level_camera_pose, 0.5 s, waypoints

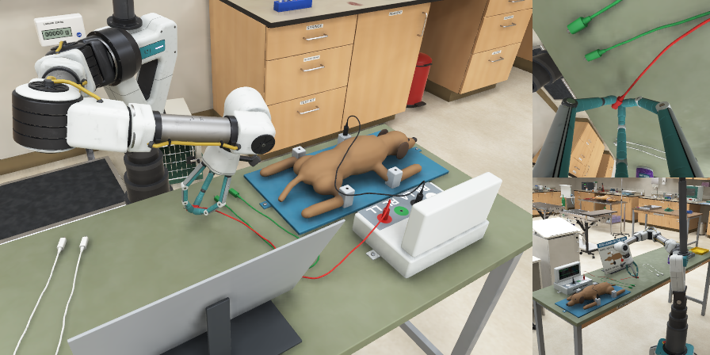R -146 681 807, -42 91 3, -12 -2 -99, 5, tips 0 -16 198, 3 4 197, -5 4 198. Base. Camera 728, 2 59 81, 100 -3 0
R464670452458591503488498401005t500500500i500500500m500500500 B500500500

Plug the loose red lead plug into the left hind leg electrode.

R481642468504599484479486403012t500518494i483486491m519486490
